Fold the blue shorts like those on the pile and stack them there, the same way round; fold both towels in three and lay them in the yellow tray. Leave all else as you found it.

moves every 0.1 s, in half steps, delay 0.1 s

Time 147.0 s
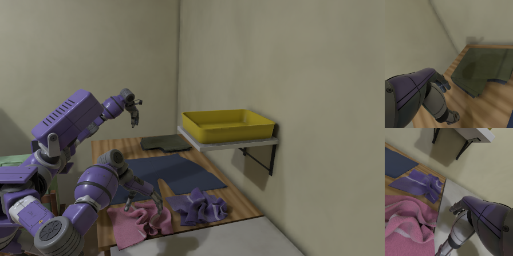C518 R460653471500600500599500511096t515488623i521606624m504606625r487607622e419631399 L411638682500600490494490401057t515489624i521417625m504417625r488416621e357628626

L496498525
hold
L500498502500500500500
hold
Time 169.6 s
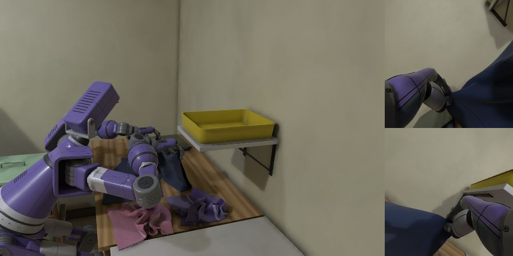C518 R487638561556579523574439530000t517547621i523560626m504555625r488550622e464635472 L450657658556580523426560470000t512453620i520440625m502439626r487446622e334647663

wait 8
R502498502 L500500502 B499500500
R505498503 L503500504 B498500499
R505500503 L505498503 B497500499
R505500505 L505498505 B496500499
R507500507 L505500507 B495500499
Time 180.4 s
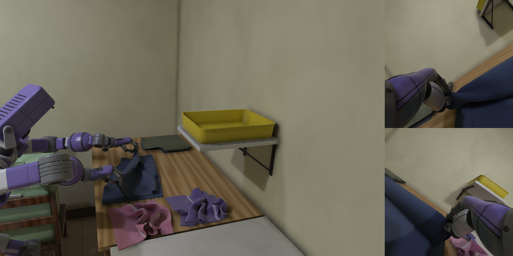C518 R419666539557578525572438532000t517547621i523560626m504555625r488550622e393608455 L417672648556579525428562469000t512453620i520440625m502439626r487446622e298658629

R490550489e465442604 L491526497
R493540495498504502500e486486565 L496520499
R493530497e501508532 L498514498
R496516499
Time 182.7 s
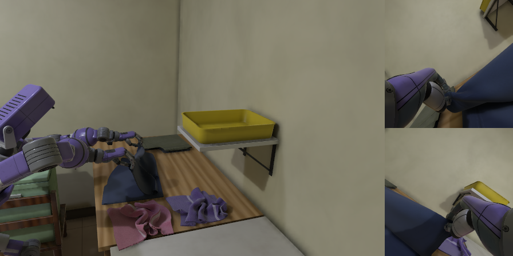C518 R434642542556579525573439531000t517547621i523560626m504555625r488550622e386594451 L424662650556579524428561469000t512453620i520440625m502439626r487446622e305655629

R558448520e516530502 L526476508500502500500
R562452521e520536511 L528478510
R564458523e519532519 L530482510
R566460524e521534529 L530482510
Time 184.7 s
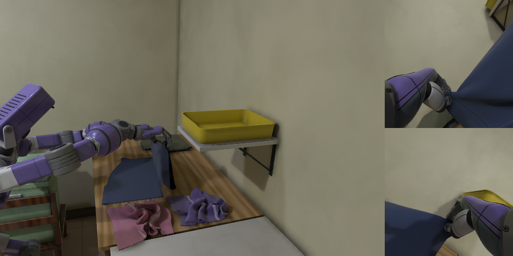C518 R472621555557579524573438531000t517547621i523560626m504555625r488550622e393605469 L442652655557579523427561470000t512453620i520440625m502439626r487446622e326646622

hold
hold
hold
hold
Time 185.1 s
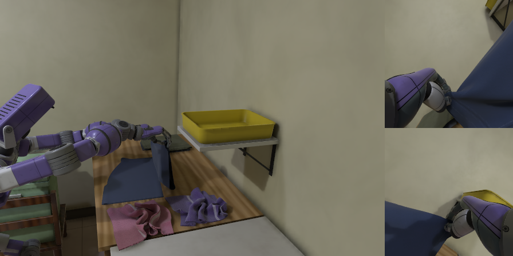C518 R472622555557579524573438531000t517547621i523560626m504555625r488550622e393605469 L442652655557579523427561470000t512453620i520440625m502439626r487446622e326646622

hold
hold
hold
hold
hold
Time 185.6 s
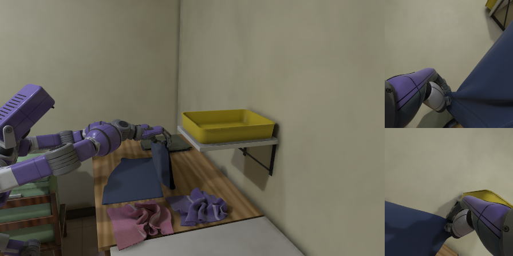C518 R472621555557579524573438531000t517547621i523560626m504555625r488550622e393605469 L442652655557579523427561470000t512453620i520440625m502439626r487446622e326646622

hold
hold
R489508496 L494500499
R479516493 L487502496
R468522489500502500500 L481506495
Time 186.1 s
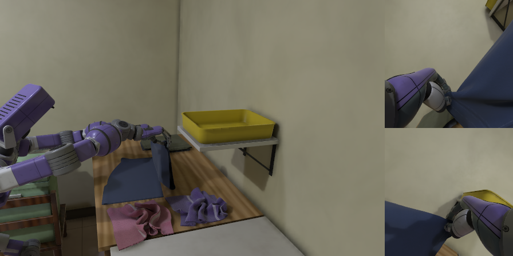C518 R472622555557579524573438531000t517547621i523560626m504555625r488550622e393606468 L442652655557579523427561470000t512453620i520440625m502439626r487446622e325646622

R459528486 L477508493
R455534483 L474512492
R453534483 L474510492
R451536483 L474514492
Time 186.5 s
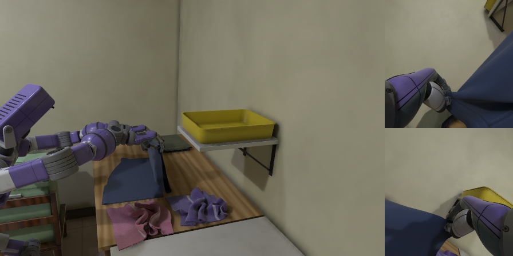C518 R464628552557579524573438530000t517547621i523560626m504555625r488550622e394607462 L437654654557579523427561470000t512453620i520440625m502439626r487446622e320649625

R449536483 L476512491
R449536481 L476516491
R451536481 L477516493
R453538483 L479516493
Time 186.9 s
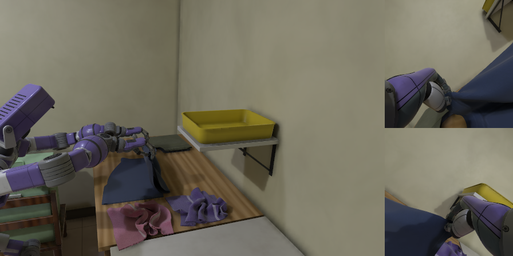C518 R453635549557578524573438530000t517547621i523560626m504555625r488550622e394609455 L432657652557579523427561470000t512453620i520440625m502439626r487446622e314651627

R453540485500502502500e500508486 L479516493
R453542483e500508486 L479518493
R453542483498502502500 L479518493500498500500
R457540484 L479518493
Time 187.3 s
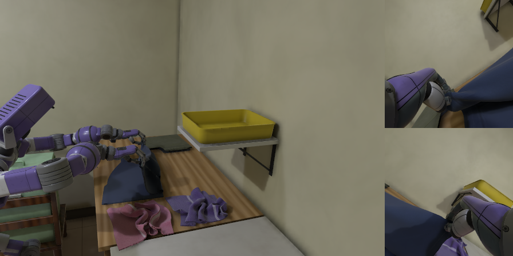C518 R443643545557579523573438529000t517547621i523560626m504555625r488550622e394611451 L428660651557579523427561470000t512453620i520440625m502439626r487446622e309654628

R457544484498502502500 L479520493
R459546486 L481522495
R457548486498502502500 L481524493500498500500
R462548488499502504500 L483524492
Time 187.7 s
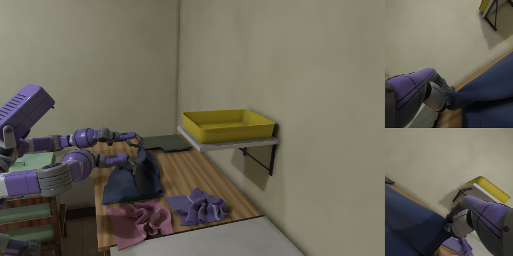C518 R434652542556579522574439529000t517547621i523560626m504555625r488550622e394615450 L423664649557579524427562469000t512453620i520440625m502439626r487446622e304656629

R462550488499502504500 L481524495
R464552487499502504500 L483524494
R466552489e505518507 L485526494
R468556491498500502500e503494518 L485530494
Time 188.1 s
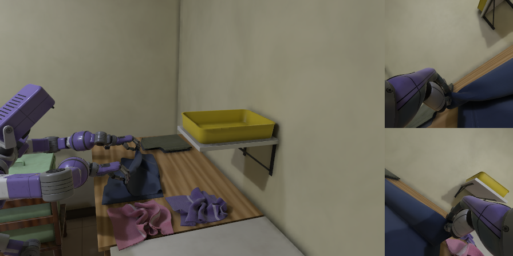C518 R425664539555581521576442528000t517547621i523560626m504555625r488550622e396621450 L419670648557579524428562469000t512453620i520440625m502439626r487446622e299659629

R471556492498500502500e500460538 L487530496
R475550494e492436556 L490530498
R483542492e489440560 L491526497
R489532494e489456550 L494520499
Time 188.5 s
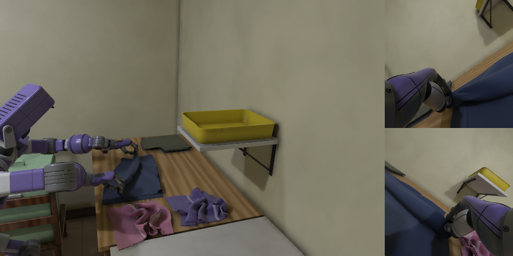C518 R420674538554582521577442528000t517547621i523560626m504555625r488550622e395614457 L417675647557579524428562469000t512453620i520440625m502439626r487446622e297660628

R491522495e490466540 L496514499
R495512497e493484523
Le498494502
L500500500
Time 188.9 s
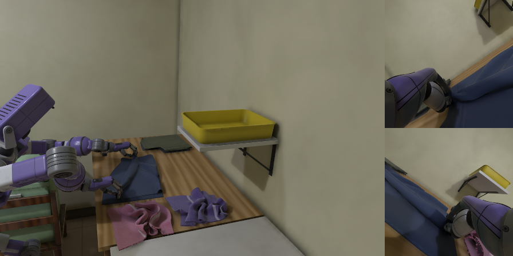C518 R418679537554582520577442528000t517547621i523560626m504555625r488550622e393607465 L416679647556579524428562469000t512453620i520440625m502439626r487446622e296662628

hold
hold
hold
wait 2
R500500498498500502500 L500498500498500502500
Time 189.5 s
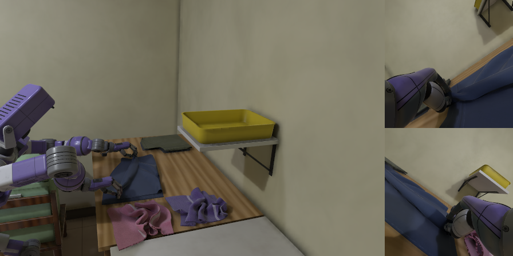C518 R418679537554582520577443528000t517547621i523560626m504555625r488550622e393606465 L416679647556579524428562469000t512453620i520440625m502439626r487446622e296661628

R500498498499500506500t503525485i497475489m500491496r500502500e502508484 L500498500497500507500t508472484i500524489m502515493
R502496498497500509500t500506497i498488496m500498499r500506500e502510475 L502498502496500511500t507481491i500519493m502512495r500499500
R502498498496500511500t498491502i499497498m500502500r500508500 L502498502496500513500t505499500i501508497m502505497r500496500
R502498498494500513500t498483503i499503499m501508501r500511500e499498478 L502496502494500515500t504514504i502499500m502499499r500492500
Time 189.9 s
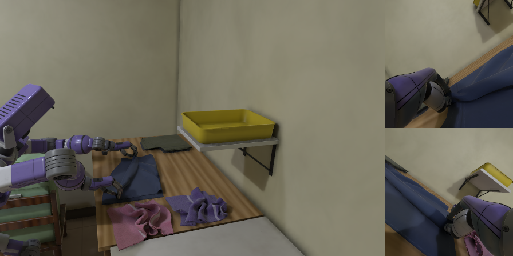C518 R418679536550585519579447529000t517546622i522560627m504555625r488554622e394607463 L416679647552582522424557468000t512453620i521440626m502439626r487445622e297659629

R500496500494500513500t498487503i499499499m500504501r500504500e501506478 L500498502494500515500t503514504i499500500m501501499r500495500
R502498498494500515500t499486502i499505500m500507501r500506500 L500498500492500515500t503518503i499495500m501496499r500493500
R502498500496500515500t500496500i500502500m500502500r500502500e499502480 L500500498492500515500t501510502i500497500m500498500r500498500
R502498500496500513500t500495500i500507500m500506500r500507500e500506484 L500498500492502517500t500507500i500494500m500494500r500494500
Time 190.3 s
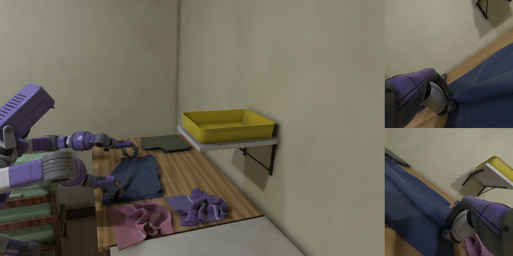C518 R418679536541590515584457531017t515530625i521561625m504562626r488562622e394608458 L416678647543588518419547465018t516470625i521438625m504438625r487437622e300656630

R500500500494500513500t500501499i500502500m500501499r500502500e502508484 L502500500494502517500t499500500i500498500m500498500r500498500
R500498500494500515500t500495500i500506500m500506500r500506500 L500498500494500515500t499503499i500495500m500494500r500494500
R500498500496500515500t500498500i500502500m500502500r500502500e500506486 L500500498494500515500t500501500i500498500m500498500r500498500
R500498500496500513500t500494500i500505500m500506500r500506500 L500498500494502515500t500504500i500495500m500495500r500495500
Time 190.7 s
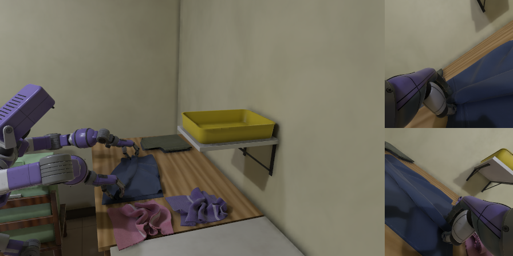C518 R418679536532594511588466533025t515527624i521567625m504567625r488567622e394608455 L415678646532594514414535464027t515474624i521433625m504433625r487432622e304653630

R500500498496500511500t500498500i500502500m500502500r500502500e502510488 L500500500494502513500t500502500i500498500m500498500r500498500
R498498500497500507500t500496500i500504500m500504500r500504500 L500498502495500509500t500503500i500496500m500497500r500496500
R500500500499500504500m500502500e503514493 L500498500497500507500i500498500m500498500
R500500500e502512498
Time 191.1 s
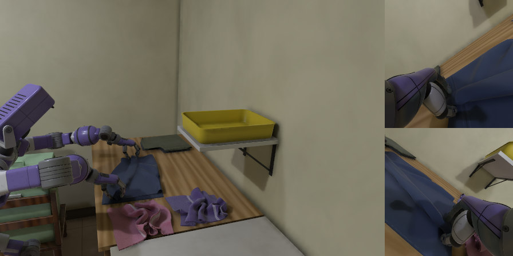C518 R417679536525596509590473533033t515523624i521571625m504571625r488572622e394610453 L415678646525596510411527463033t515477624i521429625m504429625r487428622e307651629

R500502500500500502500e501506496
Re500500500
R500500500
hold
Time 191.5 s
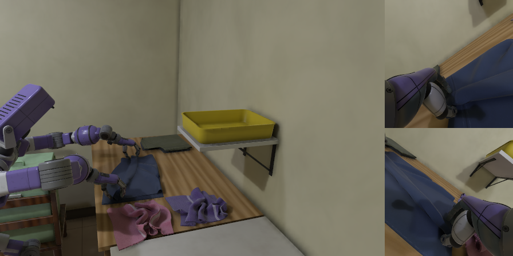C518 R417679536524597509591474533035t515522624i521572625m504572625r488573622e394611453 L415678646524597510411526463035t515478624i521428625m504428625r487427622e308651629

hold
R502486502498500502500t500502500r500499500 L502488500500504502500i500501500m500501500r500501500
R507472505497500507500i500497500m500498500r500497500e497496496 L506476497499508506500t500498500i500502500m500502500r500503500
R512466512494500511500t501508499i500496500 L512468496496512511500t500493499i500503500m500501500r500506500
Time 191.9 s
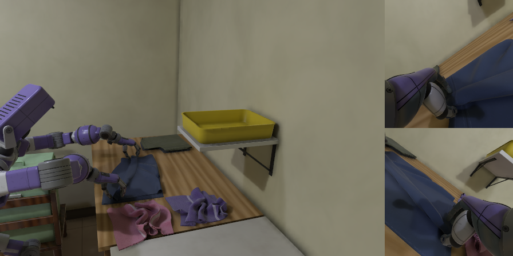C518 R418677536523597509591475534034t515522624i521572625m504572625r488572622e394611452 L415677646523597509410525465035t515478624i521429625m504428625r487428622e308651629

R517470518494502513500t500502500i500498500 L515472494494514515500t500497500m500502500r500503500
R522480537496504513500t500502500i500499500r500497500 L524482486496516513500t500495499i500503499r500505500
R526492551496506511500t501512497i500492498m500495499r500495500 L531492477498516510500t502484496i500510498m500506499r500504500
R525500561497506509500t500501500i500498500m500498500r500497500 L533500475499514508500t500497500i500504500m500504500r500503500
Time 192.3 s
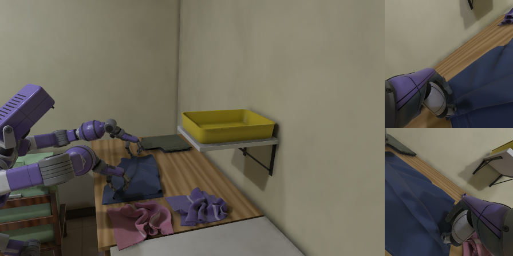C518 R421672541514599505593485533028t515526624i521569625m504570625r488569622e394608456 L419672644515599504405515474026t515472624i521432625m504431625r487433622e316647627

R526500563499506506500t500502500i500496500m500495500r500495500 L533500475499512508500t500500501i500502501m500504500r500503500
R523500561499506506500t499499502m500496501 L533500475499510508500t499504502i500500501m500504501
R524500563497506507500i500496500m500495500r500495500 L533498475499510508500t500495499i500503499m500502500r500504500
R525500561497506507500t500503500i500496500m500495500 L533500475499510506500t500500501i500502500
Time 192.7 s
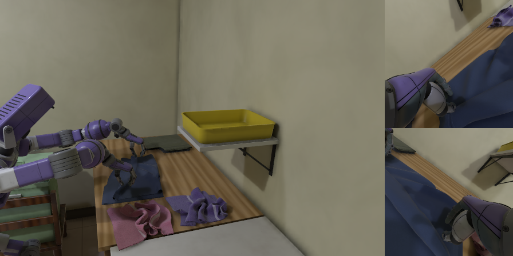C518 R426672554509600502595491528018t515530624i521564625m504564626r488563622e394610470 L426672638509600502402509483017t515469624i521437625m504436625r487437622e325645623

R525502561499506506500t500505500i500496501m500495500r500496500 L533502475499510506500t500497501i500504501m500505500r500504500
R528508554499506506500i500496500m500496500 L533508475499512508500i500503501
R530518548499506506500t501509498i500496499m500498499r500497500 L533516477499510508500t500497500i500504500m500505500r500502500
R528528536499506504500t500502500i500498500m500498500 L526528484499508506500t501490497i500506498m500502499
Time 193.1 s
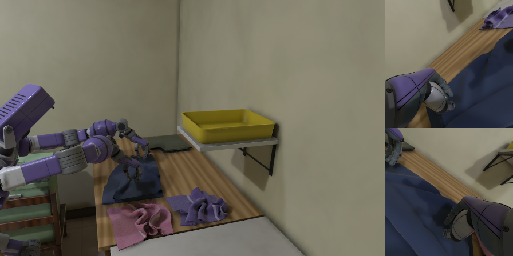C518 R431673566503600500597497524008t515535625i521559625m504559625r488559622e393613484 L432673633503600501400503491010t515465625i521441626m504441625r487441622e335642617

R520536525501504504500t500507498i500496499m500498499 L519534489499506504500t500498500i500502500m500502500r500501500
R514532514500502502500t499498501i500499501m500499501 L511532494m500501500
R509522507500502500500 L507522495500502502500
R505512503i500501500 L502512498
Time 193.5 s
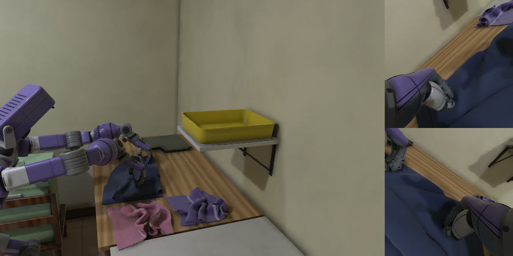C518 R435680571500600499598500522002t515539624i521556625m504557625r488558622e392619492 L436679631500600500400500494004t515462625i521443626m504443625r487442622e341643611

hold
hold
hold
R492500499 L492498499
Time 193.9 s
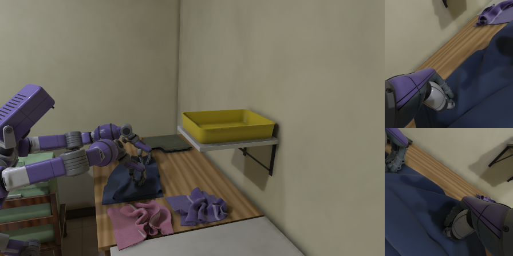C518 R436681571501600499598500521004t515537624i521556625m504557626r488558622e392620493 L436680630500600500400500494005t515463625i521443626m504443625r487442622e341643611

R484498498500500502500 L484498500
R475498498 L474498500e466506529
R469498499 L467498499
R464500499 L464500499
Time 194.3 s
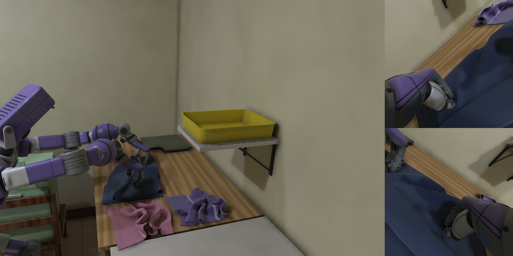C518 R432680571500600500598500521004t515537624i521557625m504557626r488558622e392619492 L432680630500600501400500494005t515463625i521443626m504443625r487442622e337644614

R462498500 L461500498
R462500500e497486496 L459500498
R462500500e497486496 L459500498
R462500500e497488496 L459500498
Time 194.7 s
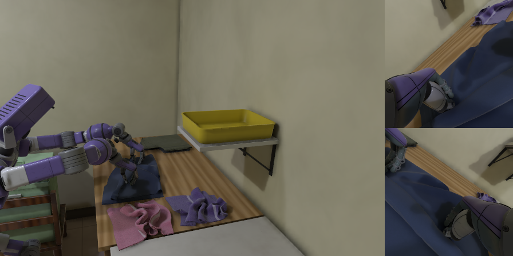C518 R424680571500600500598500521004t515537624i521557625m504557626r488557622e392617491 L424680630500600501400500494005t515463625i521443626m504443625r487442622e328646621

R461502498e497488496 L459504498498500500500
R462496500502500500500 L460498500
R460500500 L461500498
R460500500 L461500498
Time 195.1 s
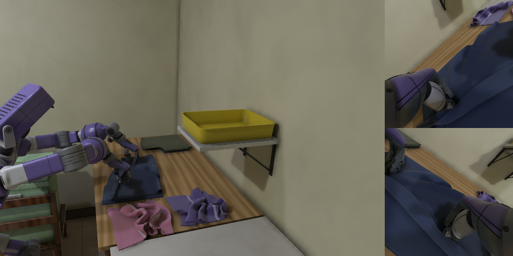C518 R416680571500600500598500521005t515537624i521557625m504557626r488557622e391614491 L415680630501600500400501494005t515463625i521443626m504443625r487442622e319648625

R459500498 L459500498
R459498498 L459498498
R461498498 L461498498
R461494498 L461494498
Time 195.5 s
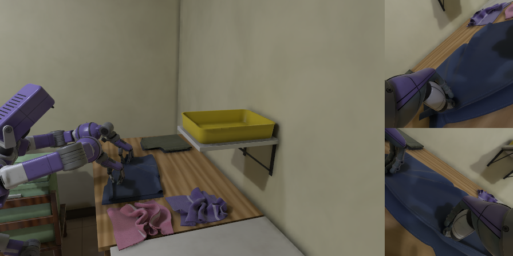C518 R407680570500600501598500521004t515537624i521557625m504557626r488557622e391613491 L407680629500600500400500494005t515463625i521443626m504443625r487442622e311648628

R461490498 L461492498
R461486498 L463488497
R465482497 L465482499
R471480496 L471480498
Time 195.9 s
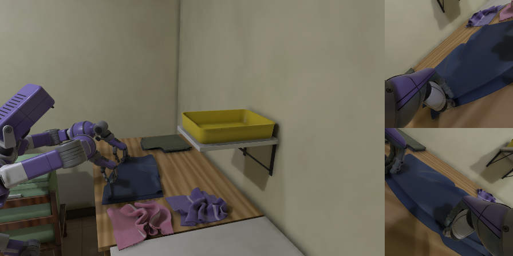C518 R399678570500600501598500521005t515537624i521557625m504557626r488557622e390610492 L399678629501600500400501494005t515463625i521443626m504443625r487442622e303647631

R477482497 L475484498
R484486498 L484488498
R490490500 L488490500
R496494499
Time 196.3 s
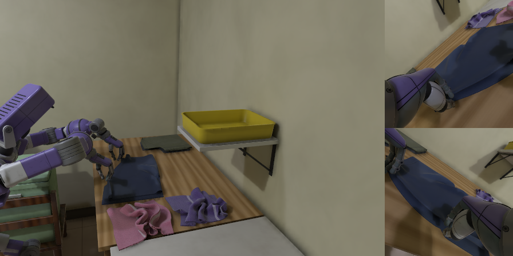C518 R395674569500600500598500521005t515537624i521557625m504557626r488557622e389608492 L394674629500600500400500494005t515463625i521443626m504443625r487442622e298646632

hold
R500500500
hold
hold
R504500499 L505498505500498500500
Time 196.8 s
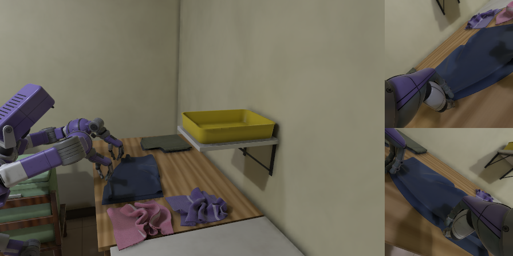C518 R394674569500600500598500521005t515537624i521557625m504557626r488557622e389607492 L394674629500600500400500494005t515463625i521443626m504443625r487442622e298645632

R508498497500498500500 L510496513
R512496496 L515494520500496500500
R516496496 L518494524500496500500
R517496493500498500500 L520494527500496500500
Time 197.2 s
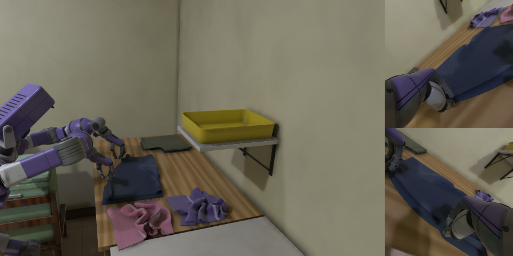C518 R396673569500600500598500522005t515537624i521557625m504557626r488557622e389607491 L396673631500600500400500492005t515463625i521443626m504443625r487442622e300645632

R519498493 L523496529500494500500
R519498491500498500500 L527496528502494500500
R521500491500498500500 L529498530502494500500
R521500491 L529498528500494500500
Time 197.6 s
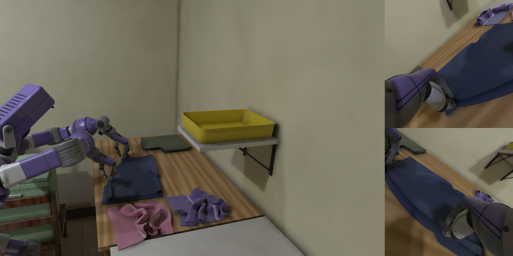C518 R401673567500600500597500524005t515537624i521557625m504557626r488557622e390607488 L402672638500600500401500488005t515463625i521443626m504443625r487442622e307645630

R523500490500498500500 L528500526500494500500
R523500490500496500500 L530500526502494500500
R521502491500496500500 L532502524502492500500
R521504491500496500500 L534502523500492500500
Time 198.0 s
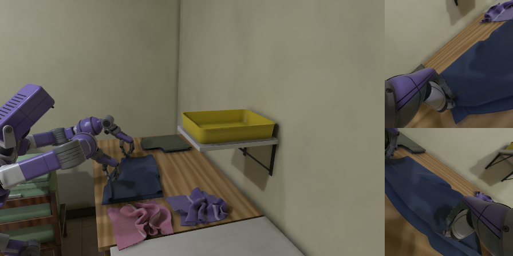C518 R405673565500600500597500526005t515537624i521557625m504557626r488557622e391608485 L407672643500600500401500484005t515463625i521443626m504443625r487442622e312645629

R523504490 L534504521500492500500
R523506490500496500500 L534506521502492500500
R523508489 L531508520502492500500
R520514485500496500500 L525514518500490500500
